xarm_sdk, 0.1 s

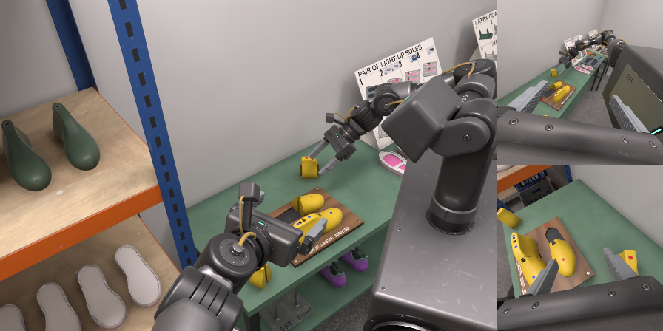R 413 -515 128, 58 46 -68, 61 -79 -1, 81. L 297 42 475, -10 -94 -33, -99 13 -9, 110. Base. Camera 97 551 1019, 36 -69 -62, -91 -41 -8
right.set_servo_cartesian([413.1, -514.7, 128.2, -179.5, -47.5, 37.5])
right.set_gripper_position(624)
left.set_servo_cartesian([297.3, 42.3, 474.7, -165.5, -69.9, -111.4])
left.set_gripper_position(850)
base.move(0.0, 0.0, 0.0)

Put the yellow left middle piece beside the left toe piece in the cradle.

right.set_servo_cartesian([438.2, -563.1, 127.1, -179.8, -46.6, 27.9])
left.set_servo_cartesian([297.7, 42.2, 474.6, -165.5, -70.0, -111.4])
